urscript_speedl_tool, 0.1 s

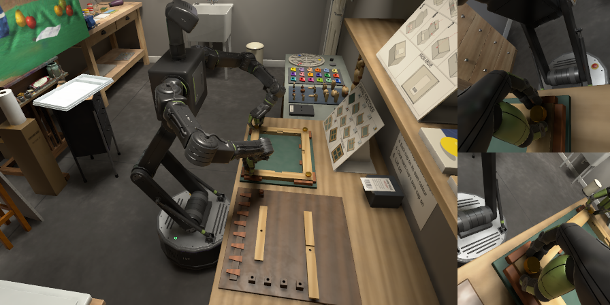R 67 876 999, -1 100 0, -30 0 95, 30, tips 16 26 124, 24 70 126, 6 72 126, -10 43 56, -22 42 51. L 128 874 1361, 0 100 0, 93 0 36, 27, tips 17 -27 124, 24 -68 125, 6 -71 125, -10 -43 56, -22 -42 51. Base. Camera 926, -2 61 79, 100 3 0

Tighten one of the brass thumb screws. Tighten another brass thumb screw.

speedl(in_tool([-0.010, 0.003, -0.001, 0.00, 0.00, -1.97]), a=5) # right
rq_move(175) # right
set_thumb([0.000, 0.000, 0.000]) # right
set_index([0.000, 0.000, 0.000]) # right
set_middle([0.000, 0.000, 0.000]) # right
set_ring([0.000, 0.000, 0.000]) # right
set_little([0.000, 0.000, 0.000]) # right
speedl(in_tool([0.012, -0.002, 0.000, 0.00, 0.02, -1.99]), a=5) # left
rq_move(175) # left
set_thumb([0.000, 0.000, 0.000]) # left
set_index([0.000, 0.000, 0.000]) # left
set_middle([0.000, 0.000, 0.000]) # left
set_ring([0.000, 0.010, 0.023]) # left
set_little([0.005, 0.003, 0.018]) # left
set_base([0.000, 0.000, 0.00])
